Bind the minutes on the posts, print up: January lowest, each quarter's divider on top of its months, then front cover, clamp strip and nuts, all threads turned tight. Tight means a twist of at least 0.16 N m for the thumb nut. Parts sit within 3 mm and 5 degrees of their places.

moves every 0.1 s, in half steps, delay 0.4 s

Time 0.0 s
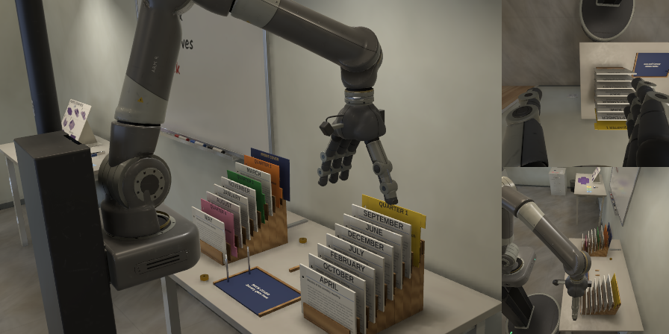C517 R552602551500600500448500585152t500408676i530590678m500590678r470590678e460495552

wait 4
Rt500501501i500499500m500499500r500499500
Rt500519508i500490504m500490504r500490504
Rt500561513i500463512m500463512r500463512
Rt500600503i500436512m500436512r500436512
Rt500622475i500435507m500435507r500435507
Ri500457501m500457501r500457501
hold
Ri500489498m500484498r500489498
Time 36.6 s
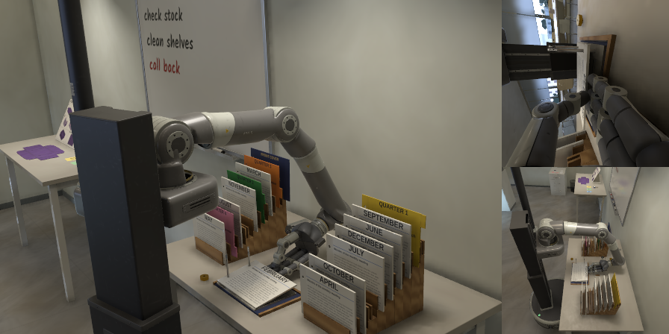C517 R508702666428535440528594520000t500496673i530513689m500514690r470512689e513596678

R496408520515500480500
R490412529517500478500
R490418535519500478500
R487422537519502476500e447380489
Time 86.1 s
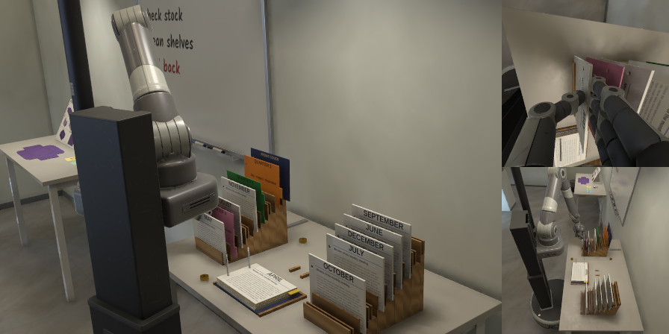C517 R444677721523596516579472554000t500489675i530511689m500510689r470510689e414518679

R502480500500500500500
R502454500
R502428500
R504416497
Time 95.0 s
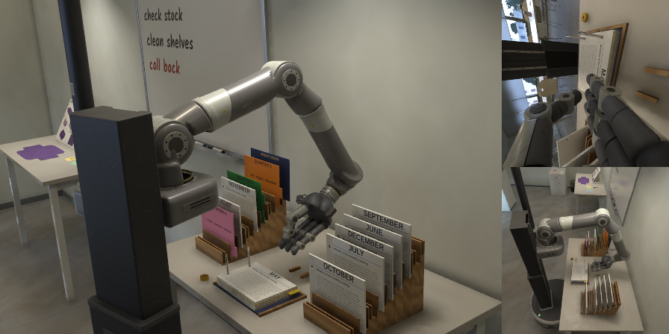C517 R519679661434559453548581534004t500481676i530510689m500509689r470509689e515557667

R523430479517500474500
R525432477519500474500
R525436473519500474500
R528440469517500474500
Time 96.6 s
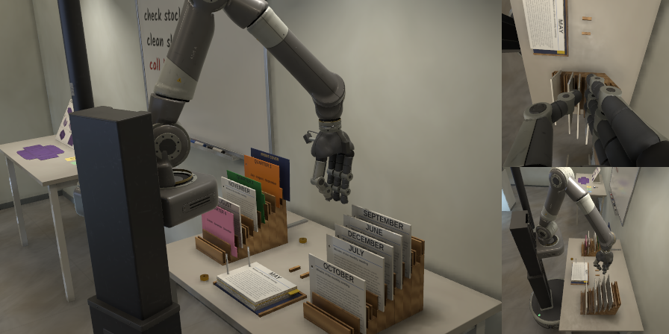C517 R548634635503600503582496557004t500481676i530510689m500509689r470509689e474498624

R507514493
hold
R500500502
hold
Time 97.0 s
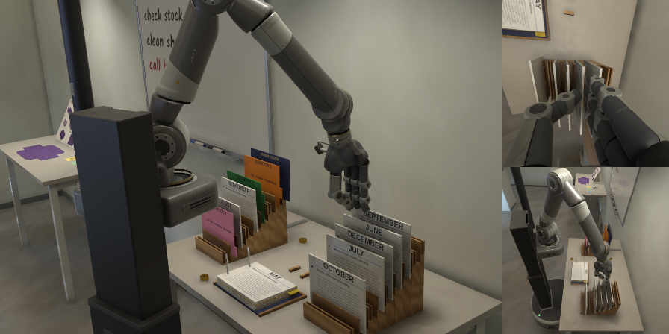C517 R560638622521597514580475555004t500481676i530510689m500509689r470509689e478499616

hold
R506512499
R510522497502500498500
R508528497
R504528497
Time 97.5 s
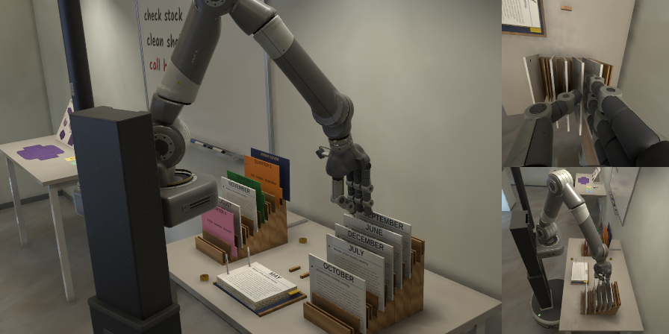C517 R561639621523596515579473554004t500481676i530510689m500509689r470509689e479500615

R502528500
R500528500
R498528498
R496524498
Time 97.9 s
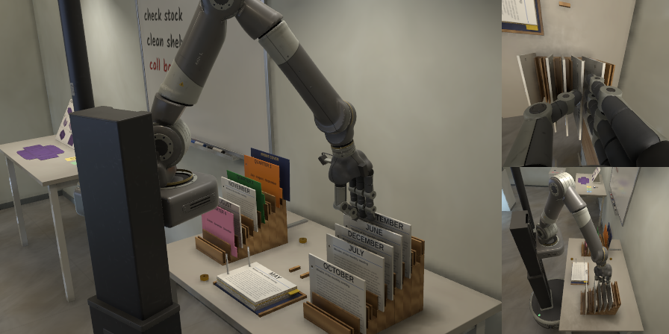C517 R563644621523596516579472554004t500481676i530510689m500509689r470509689e483502614

hold
R498502500
hold
R500500500
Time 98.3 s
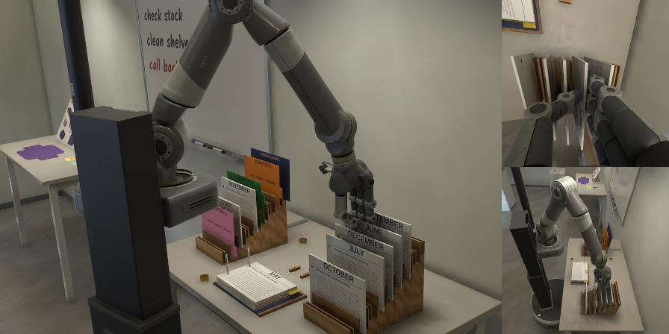C517 R563651621523596516579472554004t500481676i530510689m500509689r470509689e488504612

Rt500512497
Rt500513496
Rt500513496
Rt500514494
Rt500514494m500499500r500499500
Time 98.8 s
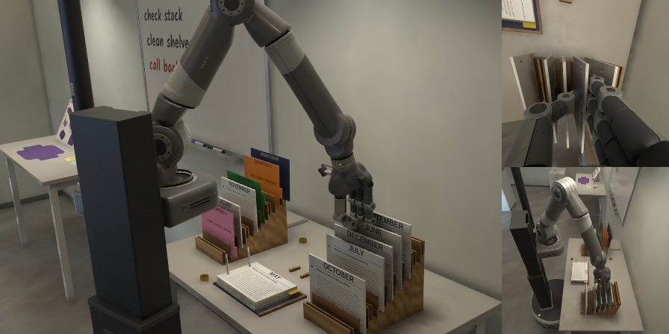C517 R563652621523596516579472554004t500481676i530510689m500509689r470509689e489505611

Rm500498499
Rt500511495i500498499m500496499r500497499
Ri500496499r500495499
Rt500509496i500495499
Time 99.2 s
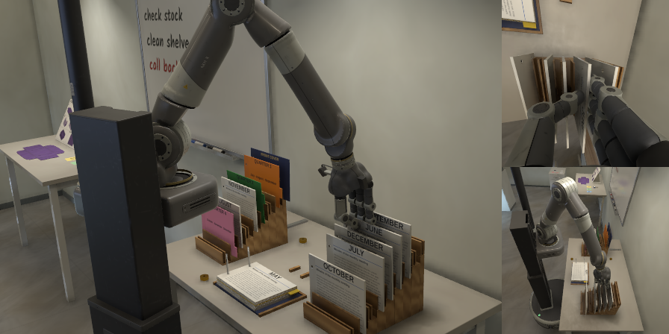C517 R563652621523596516579472554000t500487675i530511689m500511689r470511689e489505611

hold
hold
R498496498
R496490498
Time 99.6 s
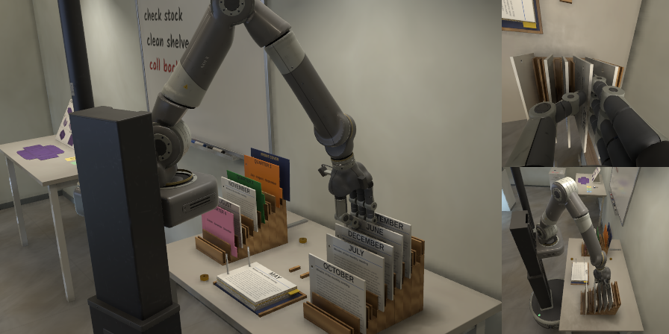C517 R563652621523596516579472554000t500490674i530512689m500512689r470512690e489505612

R496472498
R498452500
R498426502
R498406504
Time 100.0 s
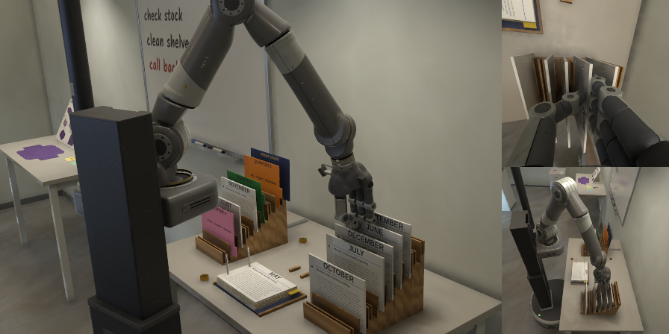C517 R562651620523596516579472554000t500490674i530512690m500511689r470513690e489505612

R493398511
R483400522500498502500
R471412539497498506500
R459432551493500511500
